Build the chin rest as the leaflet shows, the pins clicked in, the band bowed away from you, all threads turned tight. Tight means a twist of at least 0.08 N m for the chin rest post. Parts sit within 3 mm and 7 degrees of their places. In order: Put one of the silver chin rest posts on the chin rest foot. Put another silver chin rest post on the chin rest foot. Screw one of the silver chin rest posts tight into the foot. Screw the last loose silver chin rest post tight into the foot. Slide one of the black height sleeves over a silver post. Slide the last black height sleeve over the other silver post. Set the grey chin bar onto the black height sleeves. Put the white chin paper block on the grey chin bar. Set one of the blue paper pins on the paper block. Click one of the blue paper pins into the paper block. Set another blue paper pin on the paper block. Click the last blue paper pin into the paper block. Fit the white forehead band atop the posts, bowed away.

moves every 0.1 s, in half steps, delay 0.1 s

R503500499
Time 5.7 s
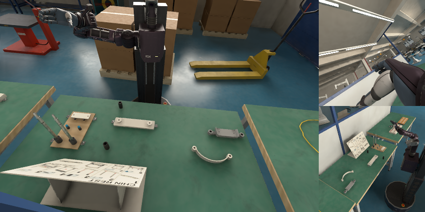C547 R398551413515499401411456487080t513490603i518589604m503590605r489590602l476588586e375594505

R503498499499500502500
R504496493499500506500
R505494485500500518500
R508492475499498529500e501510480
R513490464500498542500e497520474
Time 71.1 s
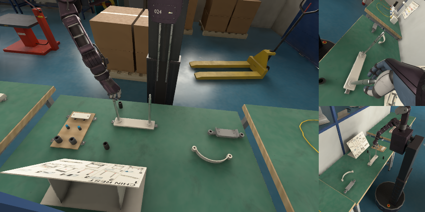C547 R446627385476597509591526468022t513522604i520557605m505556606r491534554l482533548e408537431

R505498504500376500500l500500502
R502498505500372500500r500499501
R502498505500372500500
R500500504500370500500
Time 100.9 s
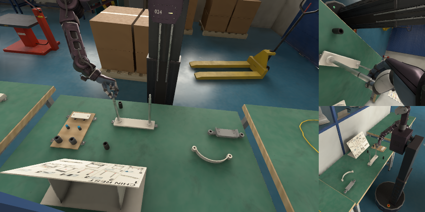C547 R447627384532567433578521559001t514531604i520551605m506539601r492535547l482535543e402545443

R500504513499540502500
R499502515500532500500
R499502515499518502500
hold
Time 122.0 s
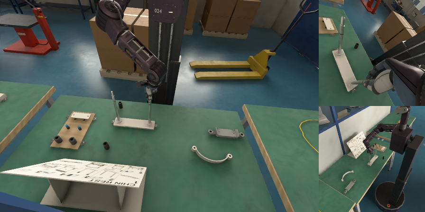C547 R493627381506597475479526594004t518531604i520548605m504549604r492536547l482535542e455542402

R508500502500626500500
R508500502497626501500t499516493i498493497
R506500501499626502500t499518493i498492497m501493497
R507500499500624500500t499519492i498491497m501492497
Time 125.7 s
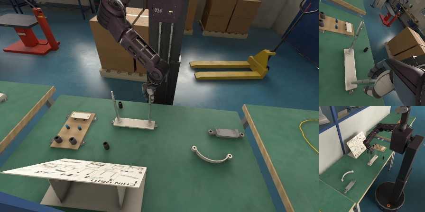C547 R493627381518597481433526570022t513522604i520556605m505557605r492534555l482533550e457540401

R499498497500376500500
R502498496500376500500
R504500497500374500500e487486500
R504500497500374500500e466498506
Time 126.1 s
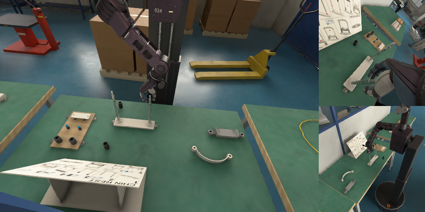C547 R493627381526597502404526496022t513522604i520556605m505557605r492534555l482533550e459535400

R503500499500376500500e444520515
R503500499500374500500e430526521
R504498497498376499500e439516519
R505498498498374499500e447500517
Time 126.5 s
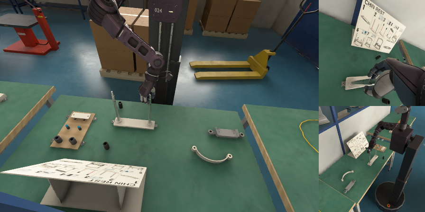C547 R493627381516596521439526425022t513522604i520556605m505557605r492534555l482533550e450537402

R507498499498374499500e452496517
R506500501500374500500e450502520
R507500504500374500500e454508522
R505500503500374500500e468504516
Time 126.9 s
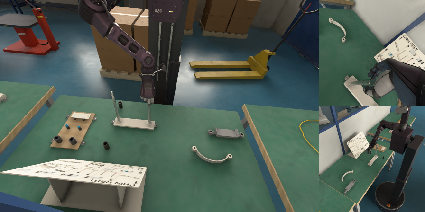C547 R493627381495596526516526405022t513522604i520556605m505557605r492534555l482533550e440537405

R505500504500374500500
R504498502498402499500
R505496498498448499500
hold
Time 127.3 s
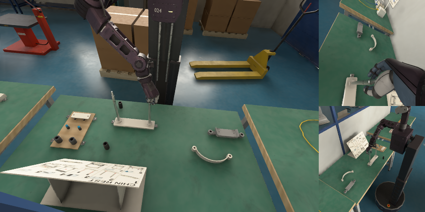C547 R493627381480597516576526440022t513522604i520556605m505557605r492534555l482533550e439533405

hold
hold
Rt499504500i500497500m500496500
hold
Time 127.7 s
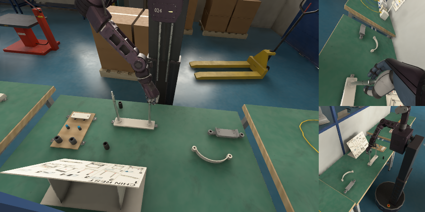C547 R493627380480597516577526442022t513522604i520556605m505557605r492534555l482533550e440532405

Ri500497500m500495500
Rt500503500i500496500m500495500
Rt500503500m500496500
Rt500504500i500496500m500497500
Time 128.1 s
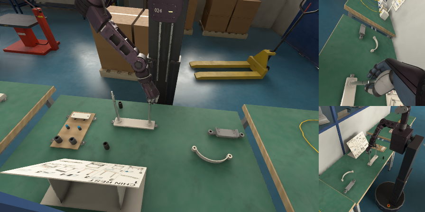C547 R494627380480597516577526442013t512526604i520552605m505550605r492534555l482533550e439532405

Rt501508498i499497499m500496498l501500499
Rt502520492i498492497m499490495r500500498l501500498
Rt503525489i498490496m499488494
Rt503527487i498489495m499486492r500500497l500500498
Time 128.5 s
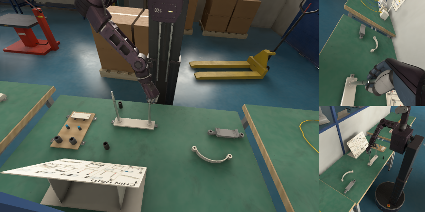C547 R493627381480597516577526442008t513529604i519549604m505550605r492534554l482533549e439532405

Rl500500498
Rt503528486i499488495m499484491r500500498
Rt503527487m498484492r500500498l500500498
Rt503526488i499490496m499485493r500500498
R504498502500504500500t502527487i497490496m500486493r500500498l500501498
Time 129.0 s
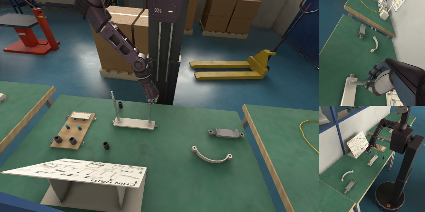C547 R493627381480597515577526442006t513529604i520547604m504548605r492534551l482533547e439532405

R503500504500522500500
R503498499500548500500t502528486i497488495m502492496r500500498l500501498
R501500498502584501500t502525488i498488495m503495497r500501498
R501500498502610501500t502523489i498489495l500501498
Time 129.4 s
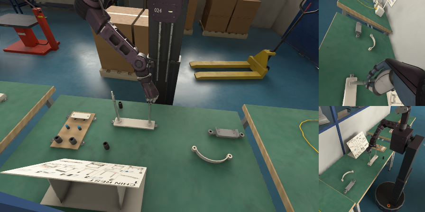C547 R493627381482597518568526431002t513531604i520548604m502543603r492534549l482534544e437535406

R501500498500624500500t500520491i498491497m501496498
R503500499499626502500t499517493i497492497m501498499r500501499
R502500501499628502500t498515494i498493497e532526493
R502500501500628500500t498513495i498493498m501499500e554488471
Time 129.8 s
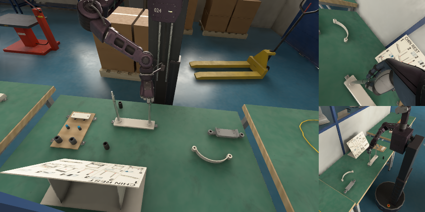C547 R493627381500596526501526404003t514531604i521550605m504544603r492535548l482535543e436546410

R502500501500628500500t497512496r499501500e569458458
R500500500500628500500t497514494i497489496m501498499e572460462
R500502500499628502500t498515494e568468471
R499500502499628502500t497514494i497492497e556480481
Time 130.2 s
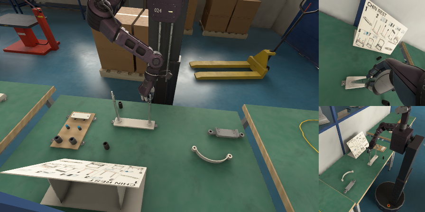C547 R493627381520596518428527436004t514531604i521550605m504544603r491536547l482535543e447542404

R501500503499626502500i497492497m501499500e546486487
R501500503500628500500t497515494i497491497e536492491
R501500503500628500500t498517493i497488496
R503500504500630500500i497488495m500498499
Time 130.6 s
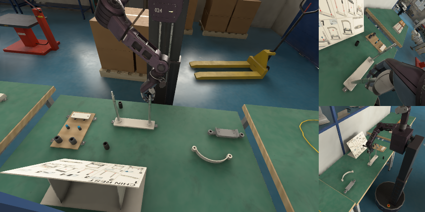C547 R493627381526597497404526511004t514530604i521550605m505544603r491536547l482535543e456538401

R503502504500628500500
R503502504500628500500i498489496
R503500504500626500500i497488496
R503500504500628500500t499520491i497487495m501496499
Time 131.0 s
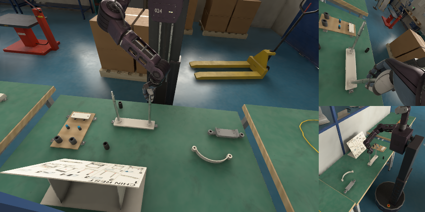C547 R494627381515596478446526580004t513530604i520550605m504545603r491536547l482535543e456543402

R505500503500628500500
R505502503500626500500t499519491i497489495m501497499
R504502502500626500500t499518492i497490496
R504500502500626500500t499517493m501499500
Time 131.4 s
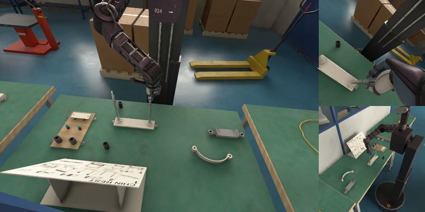C547 R494627381493597475525526593004t512530604i520549605m505544603r491536547l482535543e449546404

R504500502500626500500i498489496
R504500502500626500500t499518492i498488495
R504500502500624500500
R504500502500616500500
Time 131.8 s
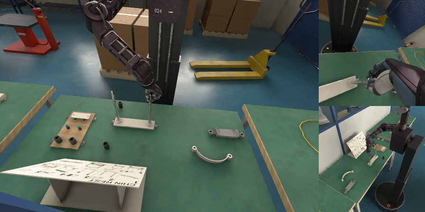C547 R493627380477597488586526543004t512530604i521549605m505545603r491536547l482535543e439546408

R503500504500574500500
R505500504500532500500
hold
R505500507500500500500
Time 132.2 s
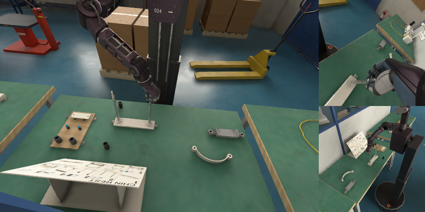C547 R493627380474597502596526492004t512530604i521549604m505545603r491536547l482535543e435544409

hold
hold
Rt500509497i498494498m500500501
Rt500501500i500500501m500500501
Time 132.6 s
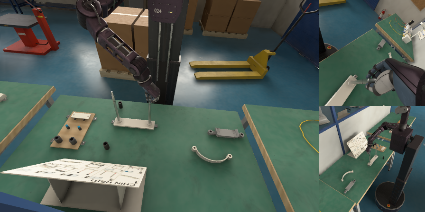C547 R493627380475597502596526491004t512530604i521549604m505545603r491536547l482535543e435544409

Rt500498500i500502500m500502500
Rt500497500i500504500m500505500
R504500506t500495500i500507500m501511501r500500501l500500501
Rt500494500i499507500m501513502r500499504l501497503
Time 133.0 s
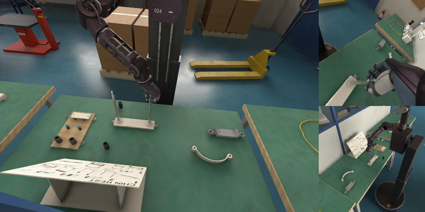C547 R493627380474597502596526491010t512526604i521552605m505546603r491536547l482535543e435544409

Rt501496500i499503500m501510501r500499503l500499503
Rm500503501r500498505l500499505
Rr500499504l500500504
Rr500499504
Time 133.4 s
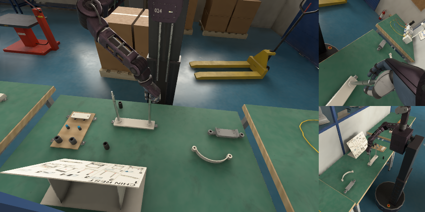C547 R494627381474597502596526492023t513522604i520556605m505558605r491534552l482534547e435544409

R502500501500488500500l501499502
R503500504500468500500t500501500l501500501
R503500504500436500500
R502498505499404502500
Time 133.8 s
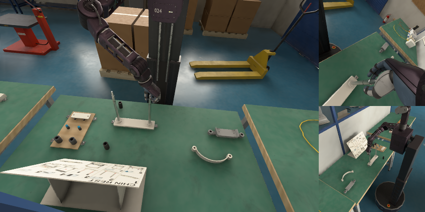C547 R493627381474597499597526505022t513522604i520556605m505557605r491534555l482533550e435544409

R502498505500382500500
R502498505500372500500
R500500504500370500500
R498500504500370500500
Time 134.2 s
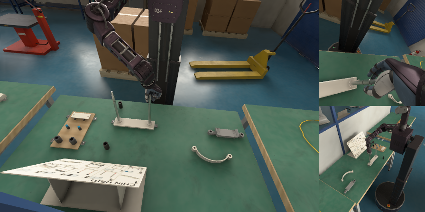C547 R493627381483597481566526571021t513522604i520556605m505557605r491534555l482533550e442547407

R498500504500370500500
R499498502500372500500e553474477
R497498501500372500500
R496498498499372502500
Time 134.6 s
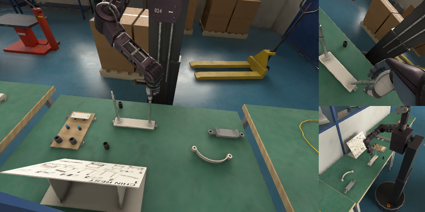C547 R493627381504597475488526596021t513522604i520556605m505557605r491534555l482533550e452545403

R498500499500372500500e528476489
R498500499500372500500
R499498497500372500500
R501500498500374500500
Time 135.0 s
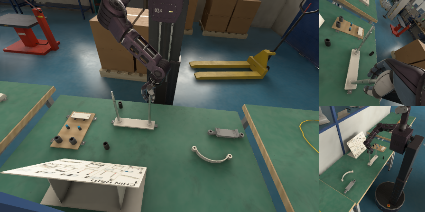C547 R493627381522597486419526553021t513522604i520556605m505557605r491534555l482533550e458540401

R502498496500374500500
R502500496500374500500e487478498
R504500497500372500500e469492505
R504500497500370500500e447508512
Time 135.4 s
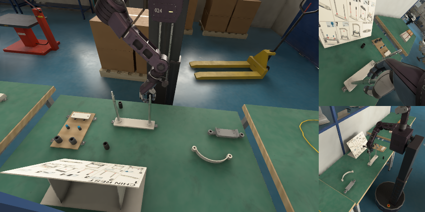C547 R493627380525597508407526473021t513522604i520556605m505557605r491534555l482533550e457535400

R504498500500372500500e435522519
R504498500498374499500e439514519
R506498501498372499500e444504519
R506500501500372500500e448500519
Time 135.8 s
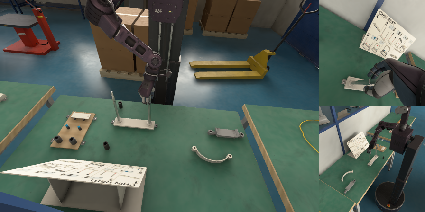C547 R493627381511597524460526412021t513522604i520556605m505557605r491534555l482533550e447537403

R506500501500372500500e453502519
R506500501500374500500e460504518
R505500503500372500500e475492510
R506500505500372500500
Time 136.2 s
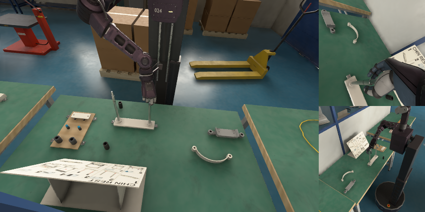C547 R494627381489596524541526413021t513522604i520556605m505557605r491534555l482533550e438538406

R505498503498398499500
R505496498498444499500
hold
hold
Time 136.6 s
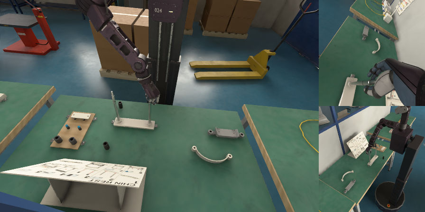C547 R494627380478597513582526449021t513522604i520556605m505557605r491534555l482533550e441531404

hold
Rt500504500i500496500m500495500
hold
Rm500495500
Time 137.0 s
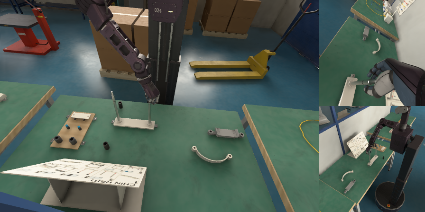C547 R493627381478597514582526449018t513524604i520554605m505554605r491534555l482533550e442530404

Rt500503501i500496501m500495500
Rt500503500
Rt500504500i500496500
Rt501515495i498493497m500493497r500500499
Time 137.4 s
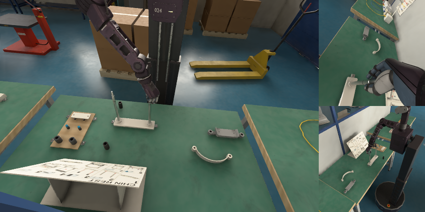C547 R494627381478597514582526449010t513527605i520550606m505550606r491534555l482533550e442530404

Rt503526488i497488494m499487493r500500497l500500498
hold
Rt501518492i499494497m499490494
Rt501518493r500500498l501500498
Ri499494498r500500498
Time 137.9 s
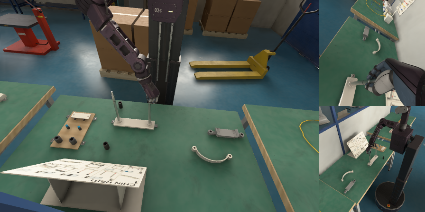C547 R494627381478597513582526449007t513529604i519548604m505549605r491534552l482533548e441530404

Rt501520492i499493498m500489495r500500498l501500498
Ri499492497m500488494r500500498l500500498
R504498502500502500500r500500498
R504500502502520501500t501519492i498493497m499489494r500501498l500500498
R504500502502546501500i498494498l500501498e468540520
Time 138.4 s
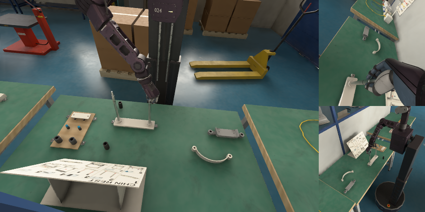C547 R493627381478597513582525448007t513529604i520548604m505549605r492533550l482533545e441530404

R500500500502582501500t501518493i498495498m500489495r500501499
R498498499499610502500t502522490i499493497m500488494r500501499
R498500499499624502500t502525488i499490496m500486493l500501499
R498500499499630502500t502528486i498489495m499484491r500501499
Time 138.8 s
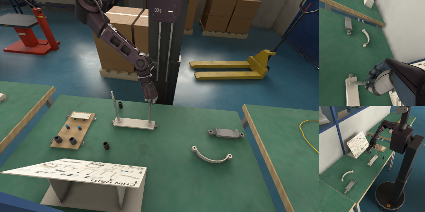C547 R493627381487596523549526417007t513529604i519548604m505550605r492535548l482534543e435540408

R497500501500630500500e521540503
R498500504500628500500t502527487i498491496r500501499e542508483
R500500504500630500500t503526488i498492497m497486493e563470462
R500500504502628501500t506524489i498494498e572456457
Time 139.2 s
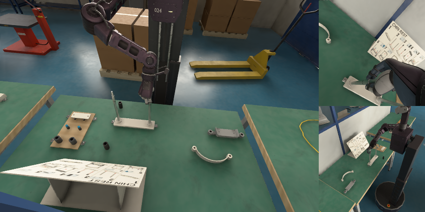C547 R493627380509597524469526409007t510529604i520547604m508550605r492536547l482535542e439548409

R499500506502630501500t508522490i498495498e571456464
R498500508502628501500t507521491e564466473
R499498506500628500500t505521491i498493497e553478482
R499498506500628500500i498491496m502490494e538492490
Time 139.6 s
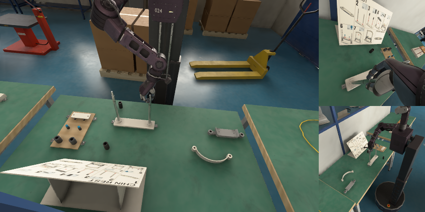C547 R493627381524596509410526465005t512530603i520548604m502547604r492536547l482535542e452540402

R502500505500628500500t503523490i498488496m502490495e529498494
R502500505502628501500
R503498504500628500500e501514503
R503500504500628500500t500521491i497489496m500490495
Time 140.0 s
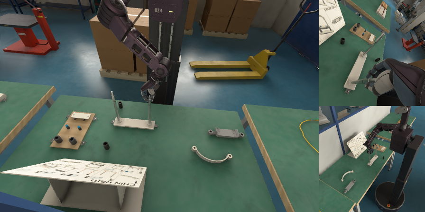C547 R494627381523597488415526546004t514530604i521549605m505546604r492536547l482535542e458539401

R503500504498628499500t499518493i497491497m500492496
R503500504500628500500t498514495i497493498m500494497
R504500502500630500500t498512496i497494498m500495497
R504500502500628500500t498510497i497495498m500497498
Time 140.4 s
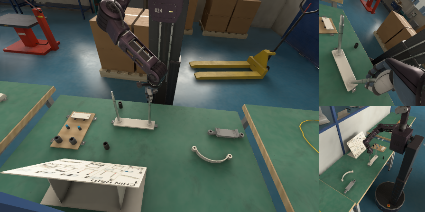C547 R494627381505597475480526595005t514530604i521549605m505546605r492536547l482535542e455543402

R504500502498628499500t498508498i498496499m500498499
R504500502498628499500t498508498
R503500499498626499500t500509497i499495498
R503500499500628500500i499496499
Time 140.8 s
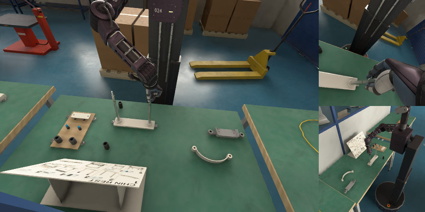C547 R494627381484597480558526577007t512528605i520549605m505546605r492536547l482535542e446544405

R501502498500624500500t501508497i499498499m501498499l500500501
R501502498498616499500t501509497i499496499r500500501
R502500501498582499500t502511496i499495498m500497498
R503500504498540499500t502514495i498493497m500495498
